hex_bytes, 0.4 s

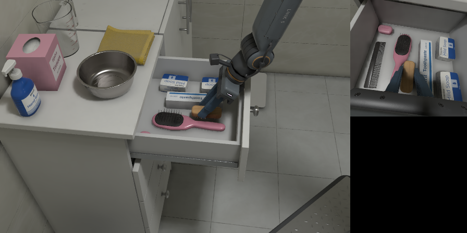R 50 856 836, -51 86 7, 15 0 99, 35. Camera 898, -3 73 69, 100 5 0

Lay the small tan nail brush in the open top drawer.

7E58018347FB7F57FC9C2
